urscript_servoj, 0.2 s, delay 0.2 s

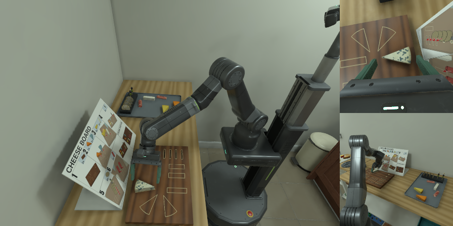R joints -28 47 64 32 55 -72, 614 348 68, 5 52 -85, 100 -9 0, 99. Torso joints 412. Base. Camera 516 774 782, 0 -78 -63, -100 -2 2
servoj([-0.4953, 0.8116, 1.1148, 0.5630, 0.9607, -1.2535])
rq_move(25)
set_torso([0.412])
set_base([0.000, 0.000, 0.0000])

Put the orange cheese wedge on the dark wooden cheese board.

servoj([-0.3972, 0.6396, 1.3236, 0.5578, 0.8877, -1.1932])
rq_move(7)
set_base([0.000, 0.000, 0.0001])
